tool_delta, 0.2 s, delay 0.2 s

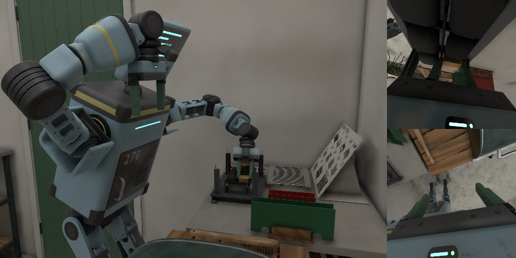R -118 90 823, 0 100 0, -41 0 -91, 110. L 211 438 1278, -16 83 -54, 96 0 -28, 40. Base. Camera 532, 0 18 98, 100 2 0

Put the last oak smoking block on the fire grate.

R500500500 L501500501500500500515 B500500500
